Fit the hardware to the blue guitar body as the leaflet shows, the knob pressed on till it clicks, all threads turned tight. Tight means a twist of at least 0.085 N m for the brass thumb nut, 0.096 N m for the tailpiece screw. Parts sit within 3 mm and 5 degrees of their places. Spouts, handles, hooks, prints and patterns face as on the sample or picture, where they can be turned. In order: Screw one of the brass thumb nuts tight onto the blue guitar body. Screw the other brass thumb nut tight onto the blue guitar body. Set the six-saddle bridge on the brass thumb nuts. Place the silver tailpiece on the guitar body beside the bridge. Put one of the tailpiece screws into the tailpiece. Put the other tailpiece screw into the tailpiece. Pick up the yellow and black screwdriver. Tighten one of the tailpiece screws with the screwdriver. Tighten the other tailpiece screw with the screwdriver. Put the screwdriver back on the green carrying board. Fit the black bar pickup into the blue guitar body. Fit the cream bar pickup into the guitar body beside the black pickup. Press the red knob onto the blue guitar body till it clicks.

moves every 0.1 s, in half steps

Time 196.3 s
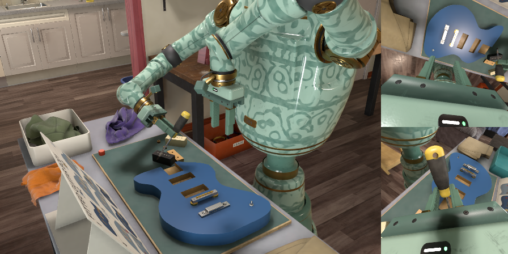C527 R482644522572554457472466410026e479598607 L517611459499600499442500582045e556518411

R453520547503466543500 L545520406e584542428
R453520547505466544500 L545520406e595570423
R451520546505466544500 L543518405e602586429
R449518545504464541500 L542518402e606580447
R448518546504464541500 L544520403e605574465
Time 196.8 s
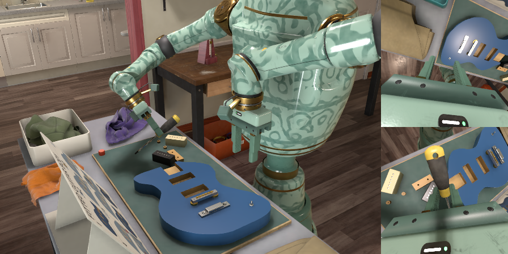C527 R468650535555582481517466407026e473589608 L529615433499600499442500581045e584536392

R448518546503466543500 L543520405e601562480
R447518544503466543500 L544520403
R448520542503466543500 L543520405e586550498
R446526543503466543500 L536516417
R448540542504466541500 L531514433
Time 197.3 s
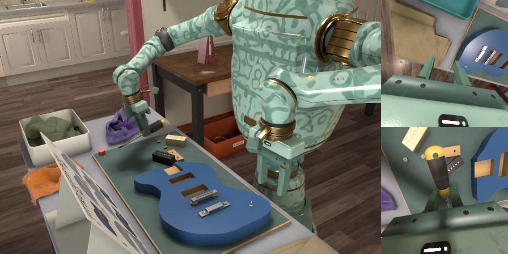C527 R453656547520598496557485420026e474583613 L541620408500600500442500581045e609550390

R455564534503470536500 L521510455
R464584528502478529500 L510506474
R480584514500488516500 L504502489
R495572504
R500550500
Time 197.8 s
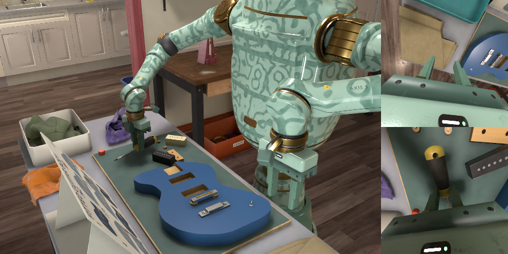C527 R445676553500600500573500431026e476590612 L544622401500600499442501581045e614552391

R503528499
R502510501
R502502501
hold
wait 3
R500502500
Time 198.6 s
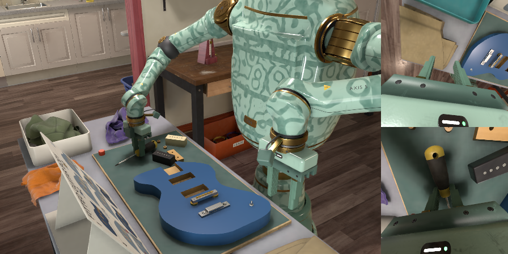C527 R445680553500600499572500431026e477592611 L544622401500600499442501581045e613552391

R501506498
R501508498
R498508499
hold
R500500500500500500500
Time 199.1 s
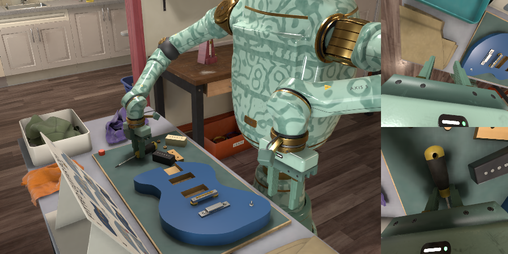C527 R445682553500600499572500431026e477593610 L544622401500600499442501581045e613552391

hold
hold
hold
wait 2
R499500502500500500513
hold
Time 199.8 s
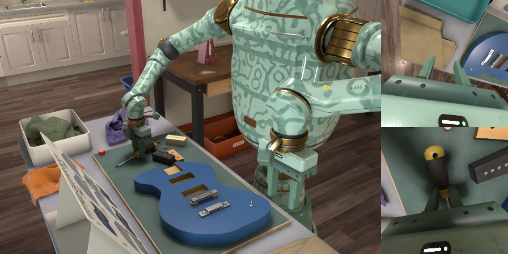C527 R445682553500600500572500431035e477592610 L544622401500600499442501581045e613552391

hold
hold
R502472501
R503446499500498500500
R509438496500484500500
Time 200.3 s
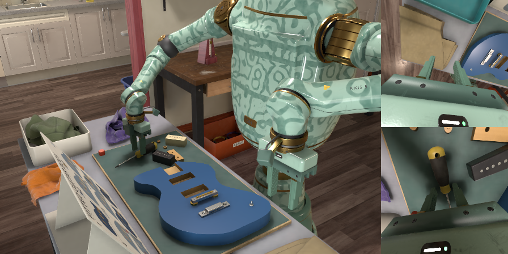C527 R445676553500600500573500431039e476589612 L544622401500600499442501581045e613552391

R515446495502468501506
R519462490502456501500
R525478489501450498500
R527486490501446498500
R525490489500446500500
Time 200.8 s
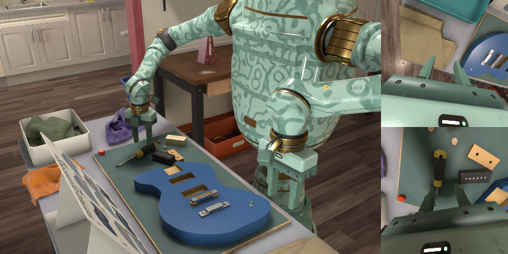C527 R451666550500600500594500467045e475584614 L544622401500600499442501581045e613552391

R525494489500446500500
R525496489500446500500
R525498489500446500500
R526500487500446500500
R526500487500448500500
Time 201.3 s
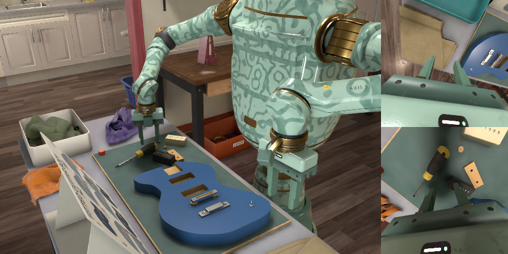C527 R458665547499600500598501519045e474583613 L544622401500600499442501581045e613552391

R525500489500448500500
R525500489503446499500
R527500490503446499500
R527502490500446500500
R525504489500448500500
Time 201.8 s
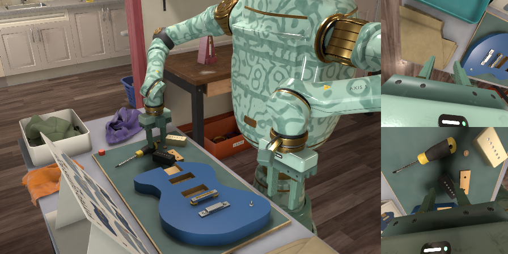C527 R464666544499600501575500566045e472583611 L544622401500600499442501581045e613552391

R521504491500456500500
R517504491500464500500
R510506494500476500500
R506506497500488500500
hold
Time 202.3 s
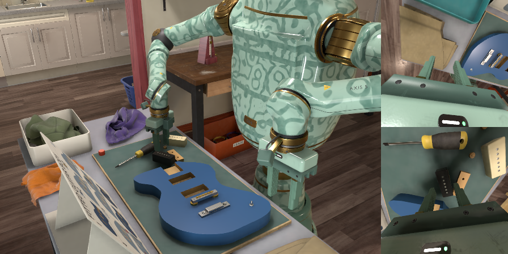C527 R468667542499600501553500585045e471584609 L544622401500600499442501581045e613552391

R502500501
R502500501500500500500
hold
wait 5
R503514499
R504528498
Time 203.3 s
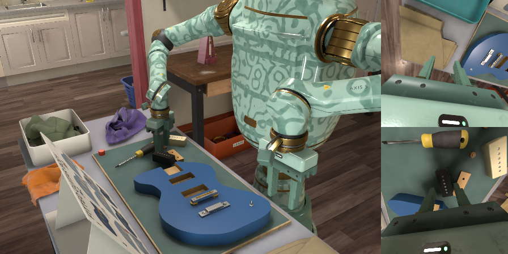C527 R469669542499600501553500585045e472584609 L544622401500600499442501581045e613552391

R503532499500498500500
R502530501
R502522501
R500516500
hold
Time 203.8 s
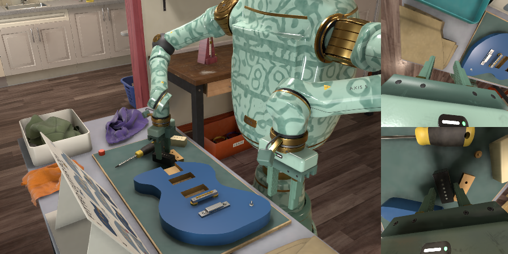C527 R469676542499600501552500585045e472588607 L544622401500600499442501581045e613552391

hold
hold
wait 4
R500498500500500500460
R500500500500500500460
R500500500498500499467
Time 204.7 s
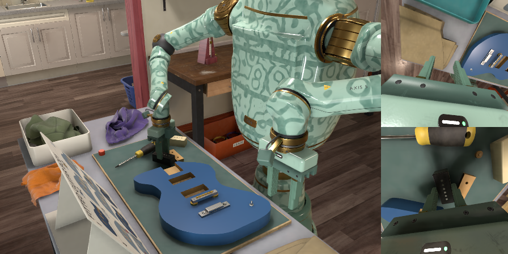C527 R469676542499600501552500585033e472588607 L544622401500600499442501581045e613552391

hold
hold
hold
R500474500
R501446498
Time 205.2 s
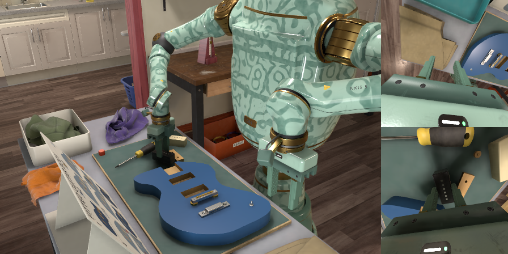C527 R469672541499600500552500585033e472587607 L544622401500600499442501581045e613552391

R506422490500494500500
R515412474503486499500
R525434448503474499500
R536462421500460500500
R541484408500454500500
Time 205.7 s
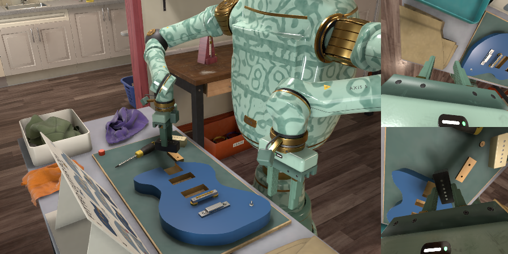C527 R475656528499600501530500596033e466582600 L544622401500600499442501581045e613552391

R544494407500454500500
R545498406498452499500
R545498406498452499500
R544498407500454500500
R544498407500454500500
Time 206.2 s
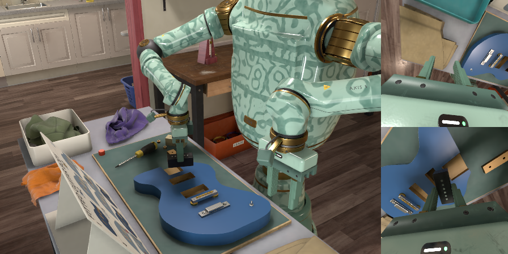C527 R487656502499600501484499599033e462585571 L544622401500600499442501581045e613552391

R544498407498452499500
R542500411497454501500
R536510424500462500500
R526518441500472500500
R516520468498484499500
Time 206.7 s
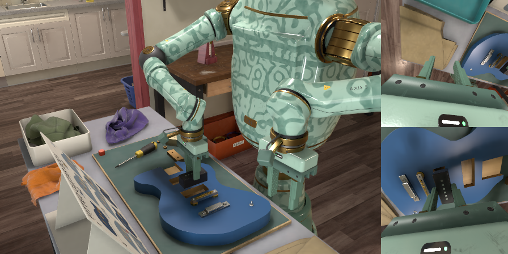C527 R497659481499600501451499587033e466585545 L544622401500600499442501581045e613552391

R506516490497494501500
R500508500
R499502502500500500500
hold
hold
hold
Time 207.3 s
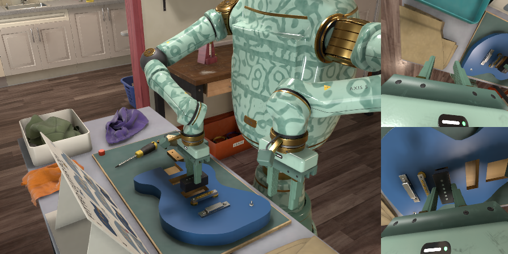C527 R497661480499600501450499586033e468587544 L544622401500600499442501581045e613552391

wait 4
R502500501
R502504501
R502508501
R502510501
R502510501
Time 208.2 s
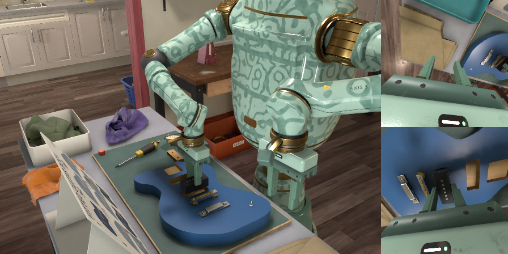C527 R497663480499600501450499586033e468588544 L544622401500600499442501581045e613552391

R502510501
R502508501
R500508500
R500510500
R499510502
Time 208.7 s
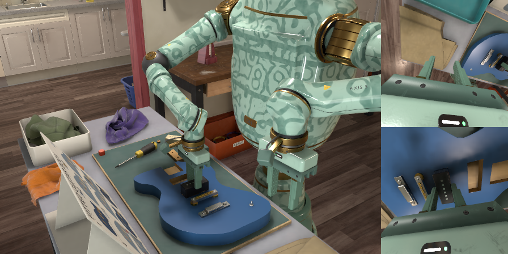C527 R497666480499600501450499586033e469589544 L544622401500600499442501581045e613552391

R501508503
R502508501
R500510500
R500510500
R500508500
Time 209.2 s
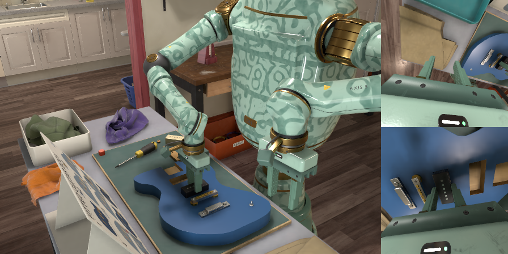C527 R497669480499600501450499586033e470591544 L544622401500600499442501581045e613552391

R500508500
R502508501
R501504503
Re502508504
hold
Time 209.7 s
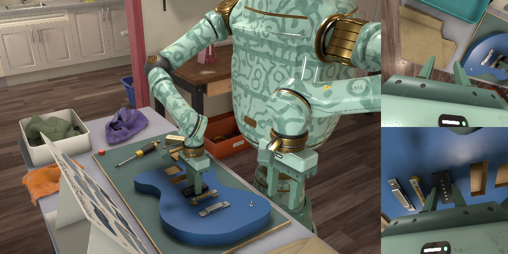C527 R497671480499600500450499586033e470593544 L544622401500600499442501581045e613552391

R500500500
R500502500500500500512
hold
hold
hold
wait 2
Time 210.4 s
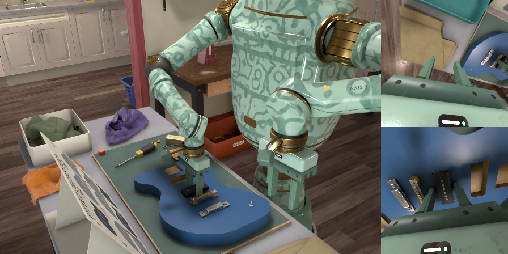C527 R497671480499600500450499586045e471593544 L544622401500600499442501581045e613552391

R500484500
R500468504
R495458529500508500500
R490460559501516498500
R485474583501520498500
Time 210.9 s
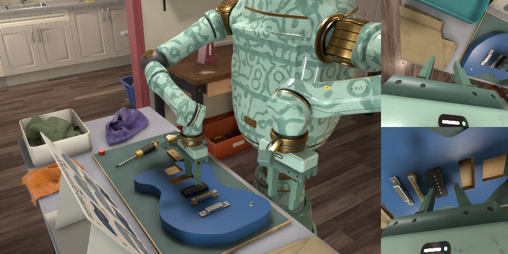C527 R496663487499600500455499589045e466588550 L544622401500600499442501581045e613552391

R483490599500526500500
R480498604500528500500
R482500605501528498500e494498607
R482500605503528499500e502496609
R480500604502526501500
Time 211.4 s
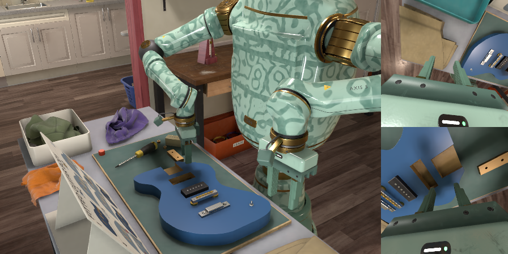C527 R490662515500600500479500598045e463587579 L544622401500600499442501581045e613552391

R480500604500526500500
R481500602500528500500
R481500602502528501500
R481500602503526499500
R480500604501526498500
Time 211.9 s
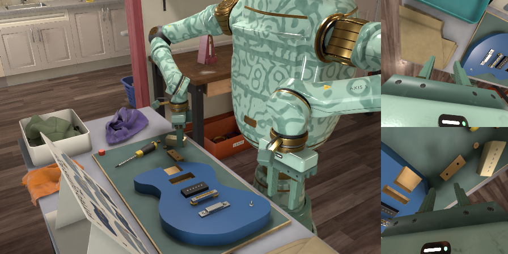C527 R485662544500600501505499600045e470580609 L544622401500600499442501581045e613552391

R480498604500528500500
R481500602500528500500
R480504599502526501500
R484512585502522501500
R487520564500516500500
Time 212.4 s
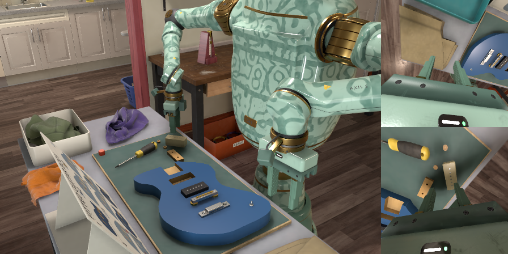C527 R479664571500600501530500596045e485568631 L544622401500600499442501581045e613552391

R491522536500510500500
R498518515
R501510503
hold
hold
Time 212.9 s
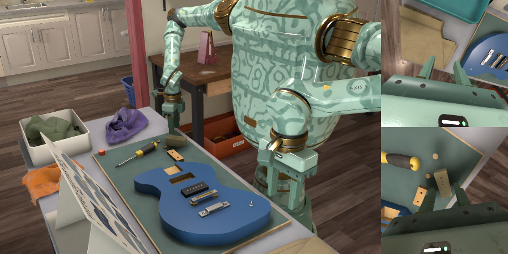C527 R478668576500600501534500594045e487567632 L544622401500600499442501581045e613552391

hold
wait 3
R505514496500498500500 Le503510499
R508528491500496500500
R504532493
R502530497
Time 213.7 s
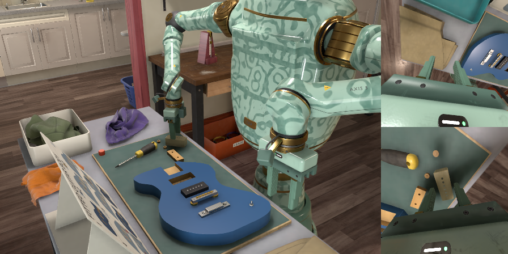C527 R479673575500600501532499595045e485571631 L544622401500600499442501581045e614553391

R502524501
R502516501
R500508500
hold
hold
R500500500500500500460
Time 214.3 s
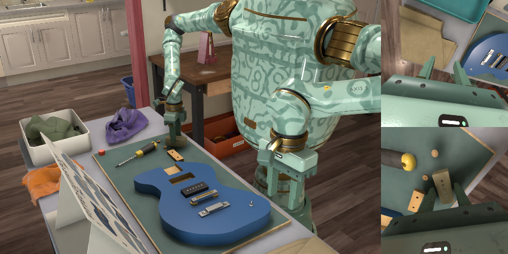C527 R479677575500600501532499595045e484573629 L544622401500600499442501581045e614553391

R500500500500500500460
R500498500500500500460
R500498500500500500490
R500498500500500500490
R502498501500500500490
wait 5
R500474500
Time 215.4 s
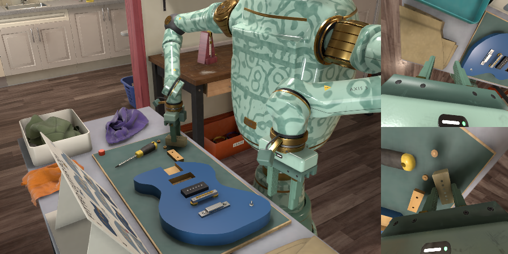C527 R479677575500600501532499595033e484573629 L544622401500600499442501581045e614553391

R501446498500498500500
R502424488500496500500
R504414472500492500500
R507432444500482500500
R508462417502472501500
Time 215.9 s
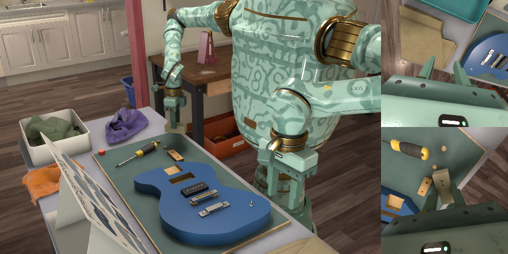C527 R480658568500600500525500597033e485568631 L544622401500600499442501581045e614553391

R509484404502468501500
R509494399500468500500
R511498400498468499500e438536407
R511498400498468499500
R509498399498468499500
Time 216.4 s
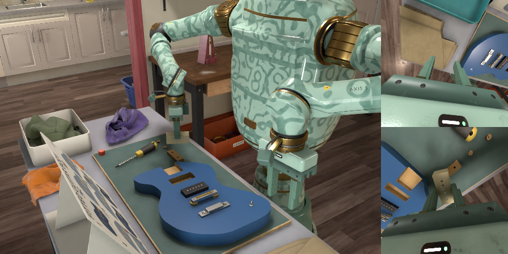C527 R483656540500600501494499600033e468579608 L544622401500600499442501581045e614554391

R509500399498468499500
R511498400499468502500
R511498400499468502500
R511500400500468500500
R510502402498468499500
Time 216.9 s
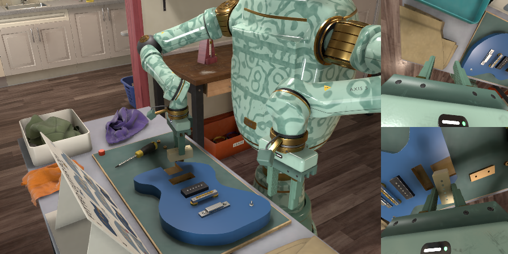C527 R486656512499600502463498593033e461584577 L544622401500600499442501581045e614554391

R509512420498474499500
R505520443497482501500
R503520470497490501500
R501516489
R500508500500500500500
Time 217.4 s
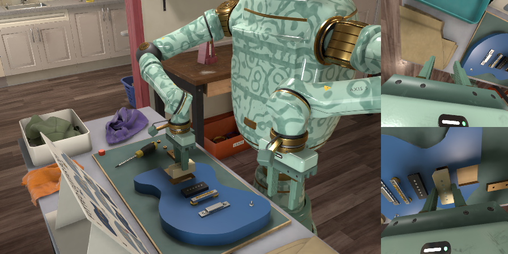C527 R487661498499600500450499586033e462586563 L544622401500600499442501581045e614554391

R501502503
hold
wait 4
R500500500
R500504500
R500508500
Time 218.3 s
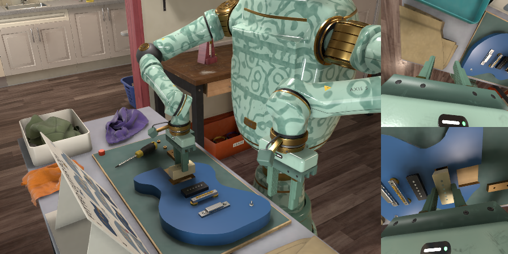C527 R487662498499600501450499586033e462587563 L544622401500600499442501581045e614554391

R500510500
R500510500
R500508500
R500508500
R501510503
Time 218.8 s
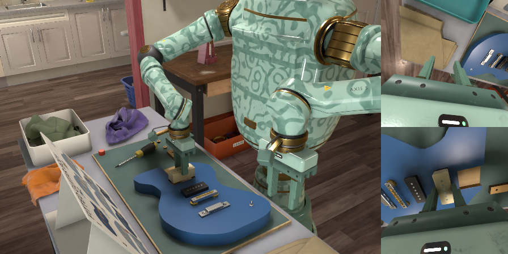C527 R487665498499600501450499586033e463589563 L544622401500600499442501581045e614554391

R501510503
R500510500
R500510500
R500508500501498503500
R502508501e504512500
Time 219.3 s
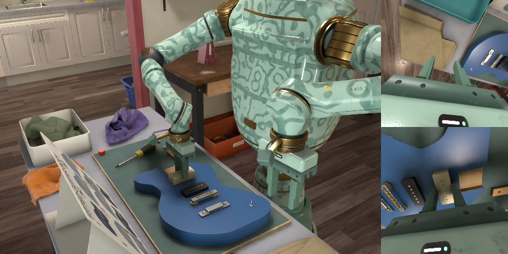C527 R487668498499600501449499586033e463590563 L544622401500600499442501581045e614554391

R501510503500500500500e505512503
R499510502
R499508502
R502506501
hold
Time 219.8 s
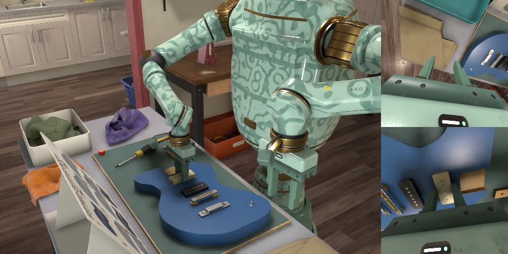C527 R487671498499600501449499586033e464592563 L544622401500600499442501581045e614554391

hold
R499502502500500500512
hold
hold
hold
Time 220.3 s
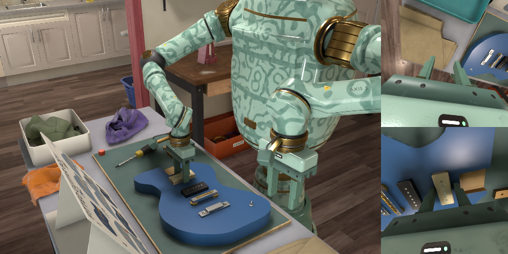C527 R487672498499600501449499586045e464592563 L544622401500600499442501581045e614554391

hold
hold
R500484500
R496468502500502500489
R478458518500508500500
R456458537500516500500
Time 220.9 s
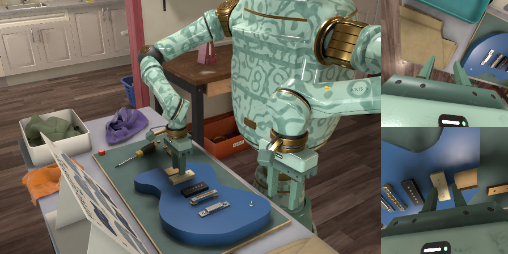C527 R483665501499600501453499588034e462589566 L544622401500600499442501581045e614554391

R433470554500526500500
R420488563500530500500
R415498564500532500500
R414500566500534500500
R414498566500534500500e511492566
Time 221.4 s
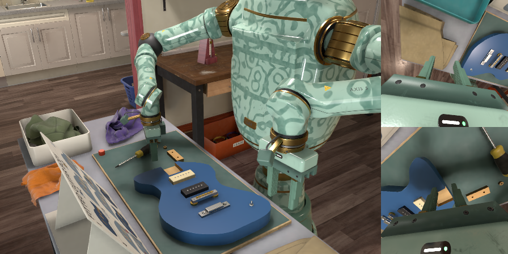C527 R461662518500600500482500598034e461583585 L544622401500600499442501581045e614554391

R414498566502532501500
R415500569502532501500
R414500566499532502500
R414500566499532502500
R414498566500532500500
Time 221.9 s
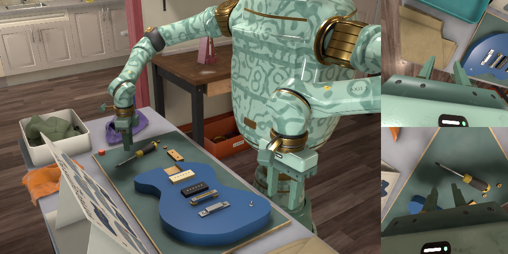C527 R437662537500600500513500599034e464580598 L544622401500600499442501581045e614554391

R414498566500532500500
R414498566502532501500
R414500566502532501500
R415500564499532502500
R429510556499528502500
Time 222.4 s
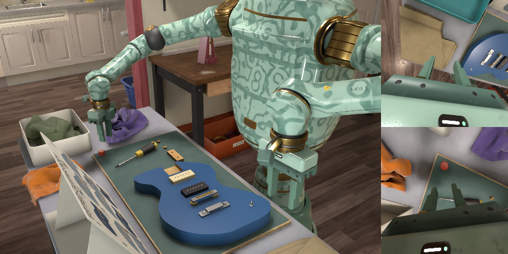C527 R413662555500600500542500591034e465579600 L544622401500600499442501581045e614554391

R445520544502522501500
R467522525502512501500
R489520507
hold
R500502500
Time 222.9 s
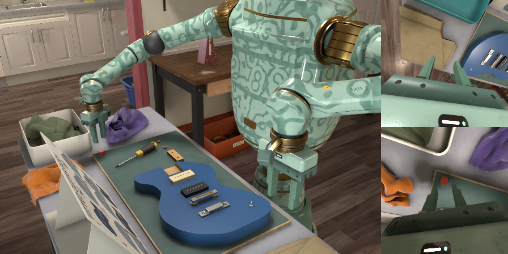C527 R407667559500600500549500587034e464582595 L544622401500600499442501581045e614554391

hold
hold
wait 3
R500518500
R501538498
R502544497499502502500
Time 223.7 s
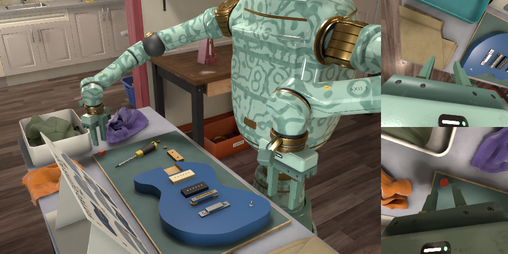C527 R407671559500600500549499587034e464585593 L544622401500600499442501581045e614554391

R501538498
R503534499500500500500
R500530500
R500522500
R500514500
